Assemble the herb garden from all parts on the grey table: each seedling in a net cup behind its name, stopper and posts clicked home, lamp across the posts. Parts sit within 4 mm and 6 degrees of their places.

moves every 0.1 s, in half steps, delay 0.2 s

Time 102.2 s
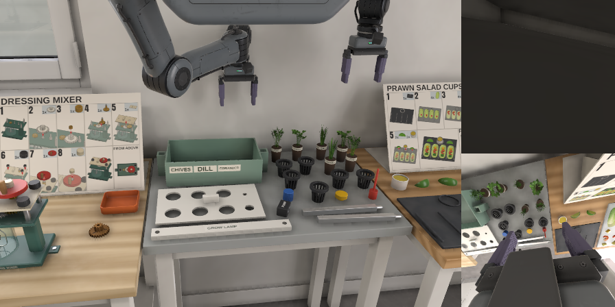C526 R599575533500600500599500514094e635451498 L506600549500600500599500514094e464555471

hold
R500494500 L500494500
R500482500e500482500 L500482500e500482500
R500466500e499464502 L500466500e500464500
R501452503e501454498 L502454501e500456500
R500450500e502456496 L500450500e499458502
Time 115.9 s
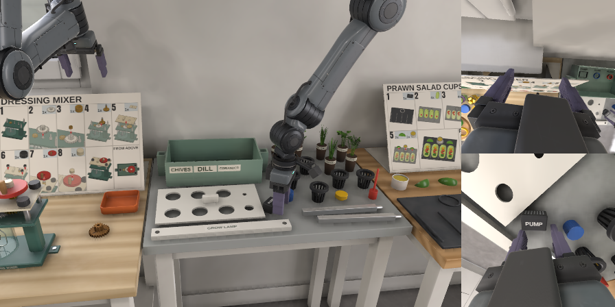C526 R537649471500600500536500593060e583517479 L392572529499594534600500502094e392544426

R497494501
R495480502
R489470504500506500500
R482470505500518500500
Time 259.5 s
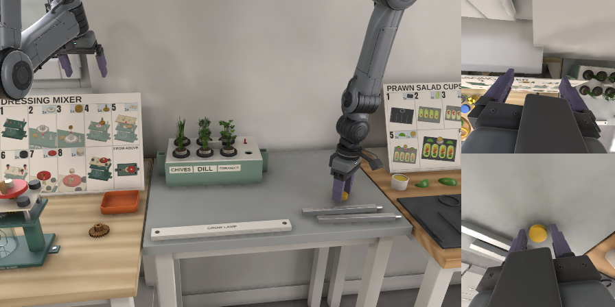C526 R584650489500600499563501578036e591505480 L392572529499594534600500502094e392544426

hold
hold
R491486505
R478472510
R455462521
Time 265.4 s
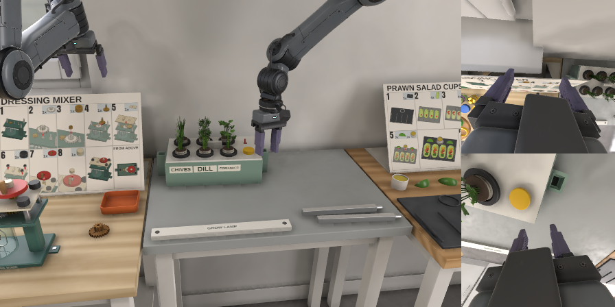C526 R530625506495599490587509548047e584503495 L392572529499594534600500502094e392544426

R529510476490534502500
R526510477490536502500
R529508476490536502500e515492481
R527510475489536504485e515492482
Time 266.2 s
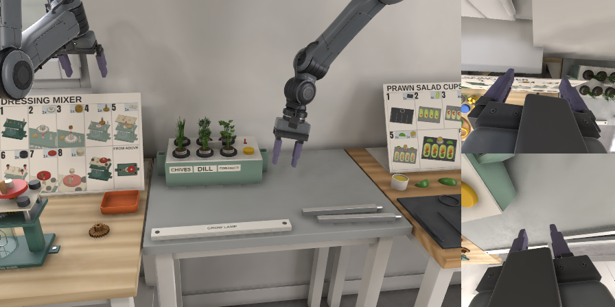C526 R542629496483597480599516494047e591501485 L392572529499594534600500502094e392544426

R525510479490536502500
R523508478489536504500
R525508479491534505500
R527510479490534502500
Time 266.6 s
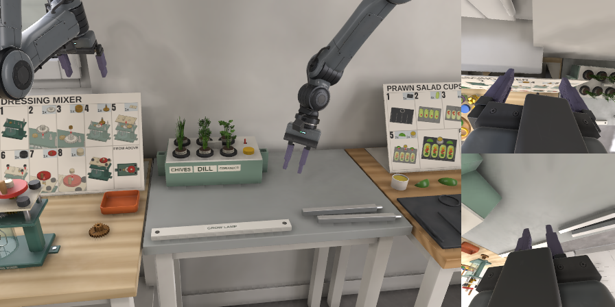C526 R547631491475595479593516466032e594501480 L392572529499594534600500502094e392544426

R525510479490536502500
R523508480492536503500
R525510479490536502500
R527510479490534502500
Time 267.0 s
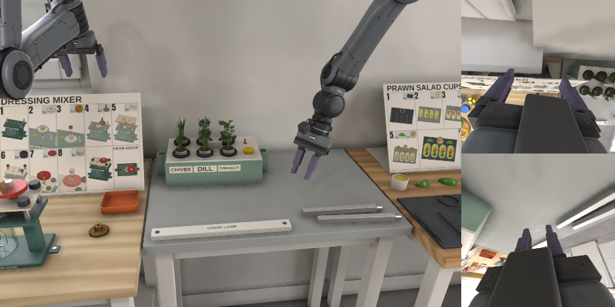C526 R553633486468592480579515441032e596500475 L392572529499594534600500502094e392544426

R527510479489534504500
R528510478489536504500
R528510478490536502500
R528510478490534502500e504498486
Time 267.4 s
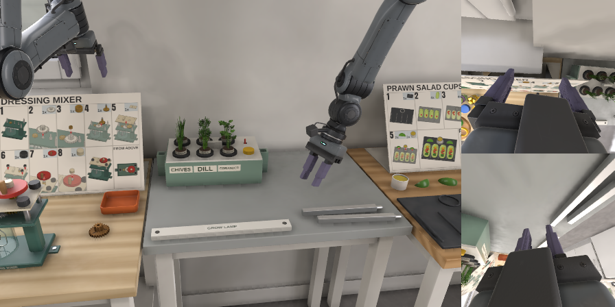C526 R559635481460590482560511421032e597501470 L392572529499594534600500502094e392544426

R530510478490536502500
R531510477492536503500
R532512473492534503500
R531512477490530502500
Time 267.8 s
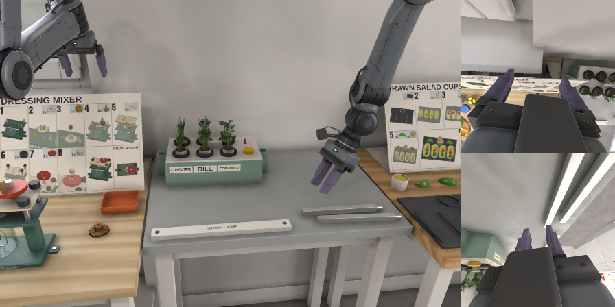C526 R565637476454588487536505407032e597501467 L392572529499594534600500502094e392544426

R525510483493526501500
R522508486496520500500e497508477
R517506488497514501500e498508479
R508504493497508501500e499506488
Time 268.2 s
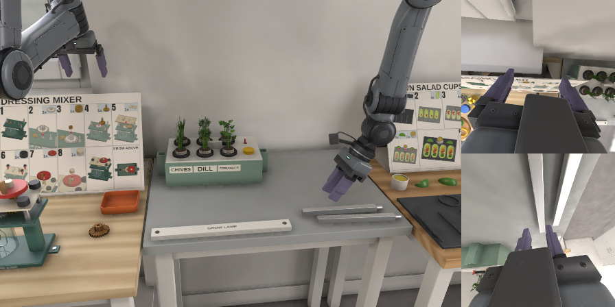C526 R571639472451587492517500401032e597503462 L392572529499594534600500502094e392544426

R503502499
hold
hold
R501512498502498501500
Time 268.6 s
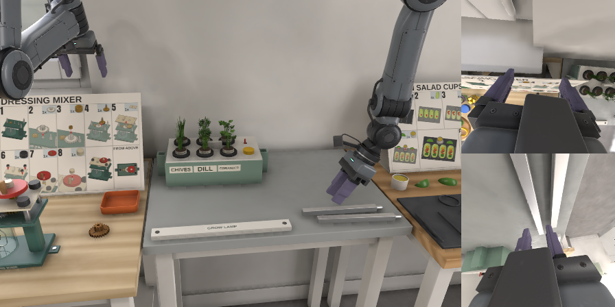C526 R572640471451587492513499401032e597504461 L392572529499594534600500502094e392544426

R501526498502496501500e483528494
R499536497e476540491
R501538498e472542494
R500530500e475534497
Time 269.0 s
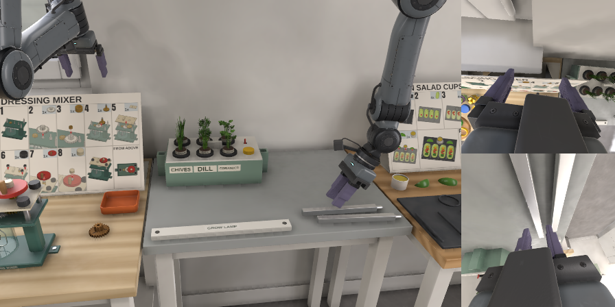C526 R572645470450586492515500401032e594509460 L392572529499594534600500502094e392544426

R500520500
hold
R500504500
hold
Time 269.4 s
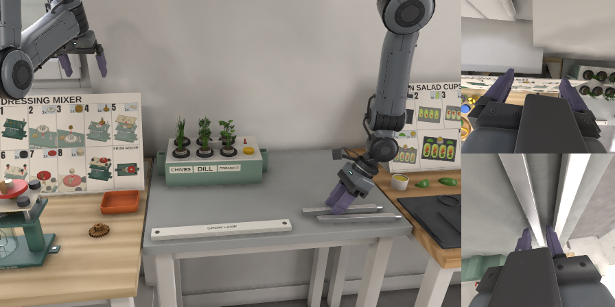C526 R572650470450586492515500401032e590515460 L392572529499594534600500502094e392544426

R500500500503500499468
hold
R503500499500500500500
hold
hold
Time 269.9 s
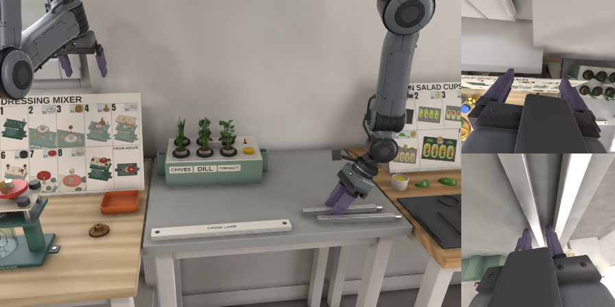C526 R573650470451587493515501401030e590515459 L392572529499594534600500502094e392544426

hold
hold
hold
R487486500e510490487
R471472502501498498500e522474477
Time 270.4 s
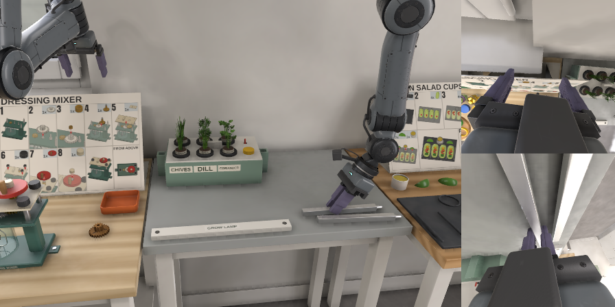C526 R573650470450587493515501401015e590515459 L392572529499594534600500502094e392544426

R449464505508492493500
R424462512516486490500
R407462515522482486500
R403466515523480484500
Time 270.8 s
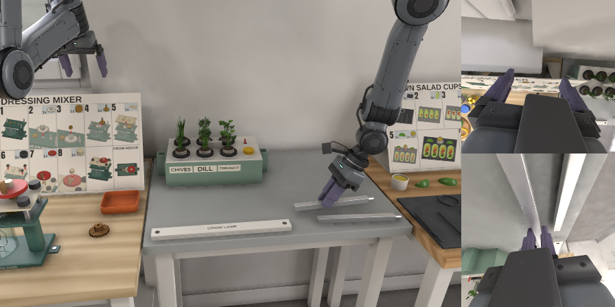C526 R562643472455589495521505402015e595507454 L392572529499594534600500502094e392544426

R406470514524480482500
R407472515525480483500
R411472512525480483500
R415474514526478481500
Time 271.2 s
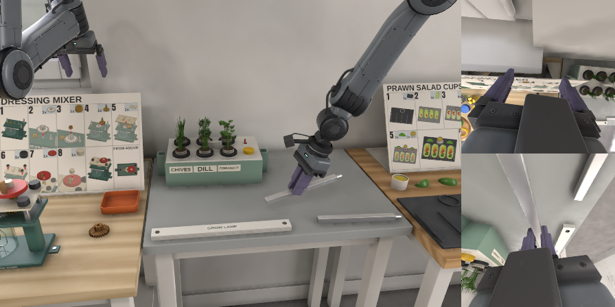C526 R541636475468594506538519409015e597504451 L392572529499594534600500502094e392544426

R416476515524478480500e480532495
R419476514524480480500e474538495
R421474514526480481500
R420474512526478481500
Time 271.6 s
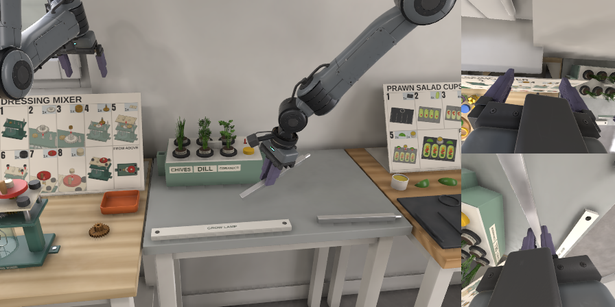C526 R522630478480596520555528421015e593511450 L392572529499594534600500502094e392544426

R419476514526478481500
R421476514526480481500
R421476514526480481500e429566496
R421476514524478480500e420568503
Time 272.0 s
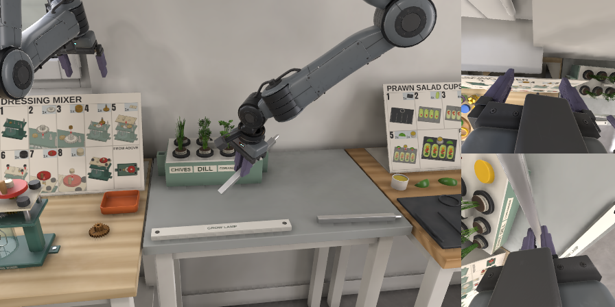C526 R505624481489593535571532438015e582523446 L392572529499594534600500502094e392543426

R422474517524478480500e410566499
R421472514527480479500e401560494
R418474515529480480500e397552479
R416472516527478479500e396540453
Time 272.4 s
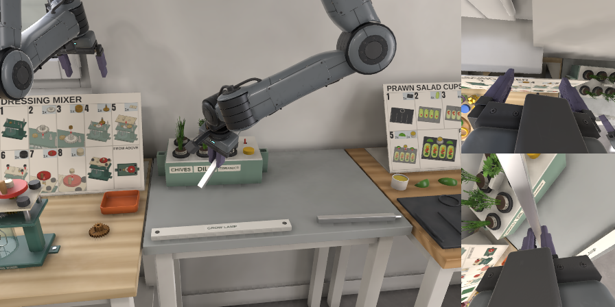C526 R487618484495586550584531456015e564537446 L392572529499594534600500502094e392544426

R417472517526478481500e399528436
R417472519526478481500e402516435
R415472527527478479500e403510443
R414472535526480481500e404504454
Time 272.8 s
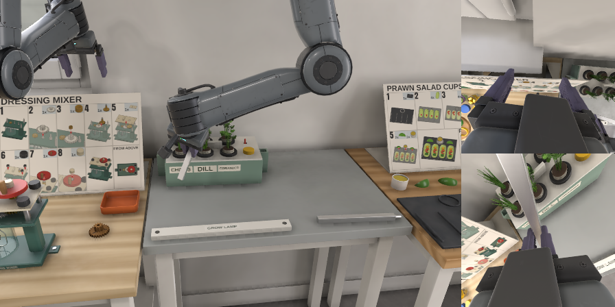C526 R469613488497576565594524477015e542543435 L392572529499594534600500502094e392544426

R416474549526478481500e411500468
R424478564526478481500e423500496
R447488583524480482500
R467498597523480484500
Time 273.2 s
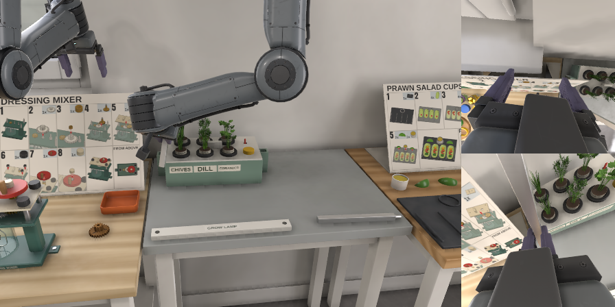C526 R451607499496562578599512496015e522544428 L392572529499594534600500502094e392544426

R483504591519482487500
R489508572513486491500
R493512545507492494500
R497514525
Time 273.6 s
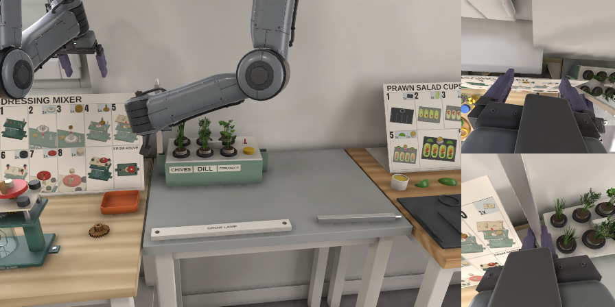C526 R446608518492551586600501509015e518546440 L392572529499594534600500502094e392543426

R499510511
hold
hold
hold
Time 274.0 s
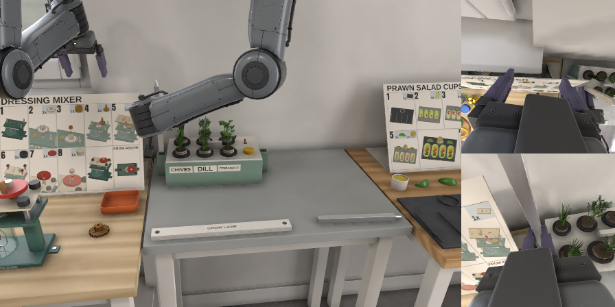C526 R445610521491550586599500510015e517546442 L392572529499594534600500502094e392543426

R500512500503500499500
R501526498
R500532500
R500532500
R500532500
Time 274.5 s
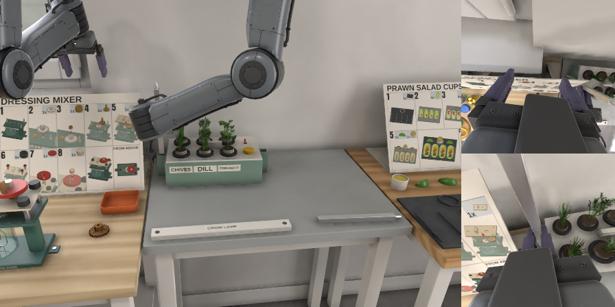C526 R445613521491549587599500510015e514546442 L392572529499594534600500502094e392543426

R500530500
R500526500e488500512
R500522500
R500518500
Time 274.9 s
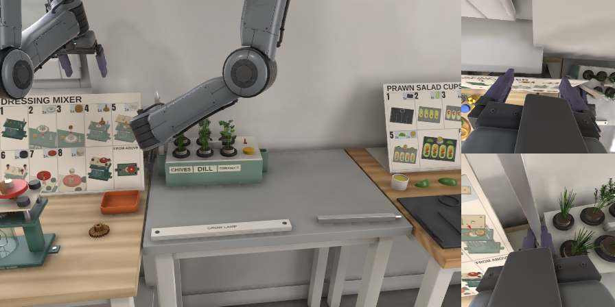C526 R445620521491549587599500510015e511546444 L392572529499594534600500502094e392543426

R501516498
R501520498
R501522498
hold
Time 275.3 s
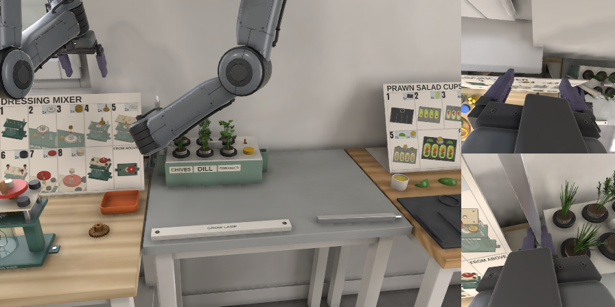C526 R445622521491548587599500510015e508545445 L392572529499594534600500502094e392543426

R501520498
R501516498
R501510498
R501504498
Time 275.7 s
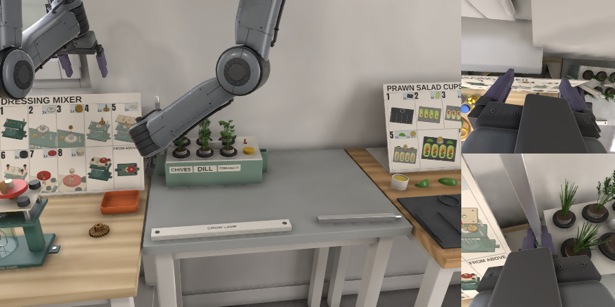C526 R445622521491547588600500510015e508546445 L392572529499594534600500502094e392544426

R501500498
R501498498
R501498498495500498500
R501498498496500498500
